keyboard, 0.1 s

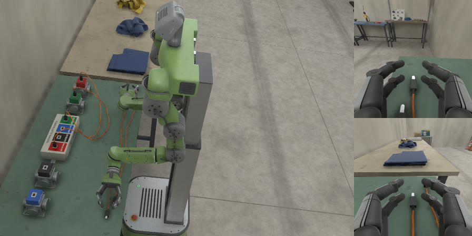R -144 1431 1788, 1 31 95, 100 0 -1, 36, tips 18 -26 147, 18 26 147, -18 26 147, -18 -26 147. L -153 1431 904, -2 31 -95, -100 -1 2, 36, tips 18 26 147, 18 -26 147, -18 -26 146, -18 26 146. Base. Camera 1502, 8 68 73, 99 -12 0

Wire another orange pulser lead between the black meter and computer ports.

R> a1 f5 x1 L> f5
